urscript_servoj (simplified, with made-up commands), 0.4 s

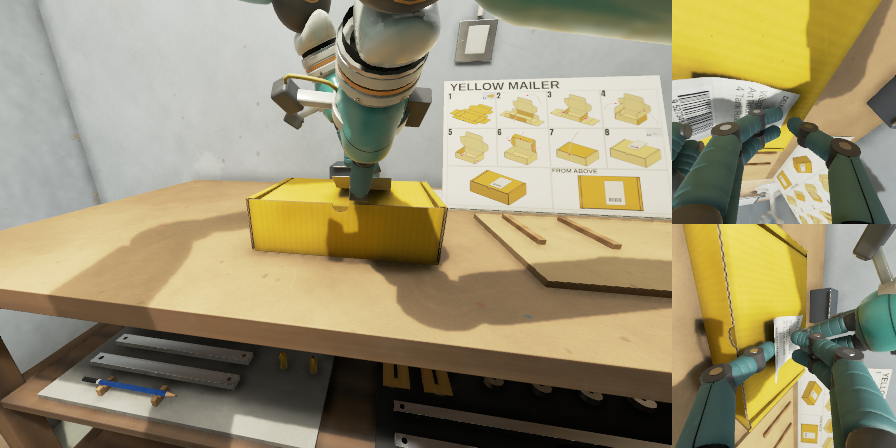R joints 101 35 -73 122 26 -98 97, 521 46 111, 80 15 -58, 58 2 81, 16, tips 0 -18 145, 12 15 147, -12 16 146. L joints 126 53 -101 88 107 -48 -110, 615 42 97, 25 -34 -90, 95 25 17, 5, tips 0 12 145, 12 -9 146, -12 -11 147. Torso joints 393. Base. Head 10 20. Camera 187 16 159, 93 16 -34, 17 -99 0
right: servoj([1.7691, 0.6025, -1.2802, 2.1224, 0.4561, -1.7060, 1.7016])
right: rq_move(222)
right: set_thumb([0.000, -0.018, 0.145])
right: set_index([0.012, 0.015, 0.147])
right: set_middle([-0.012, 0.016, 0.146])
left: servoj([2.2077, 0.9337, -1.7695, 1.5398, 1.8716, -0.8373, -1.9264])
left: rq_move(245)
left: set_thumb([0.000, 0.012, 0.145])
left: set_index([0.012, -0.009, 0.146])
left: set_middle([-0.012, -0.011, 0.147])
set_torso([0.393])
set_base([0.000, 0.000, 0.0000])
set_head([0.1728, 0.3487])

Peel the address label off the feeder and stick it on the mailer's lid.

right: servoj([1.7704, 0.5921, -1.2713, 2.1675, 0.4618, -1.7600, 1.7184])
right: set_index([0.012, 0.016, 0.147])
left: servoj([2.1936, 0.9276, -1.7762, 1.5386, 1.8661, -0.8264, -1.9263])
left: rq_move(221)
left: set_thumb([0.000, 0.012, 0.146])
left: set_index([0.012, -0.033, 0.153])
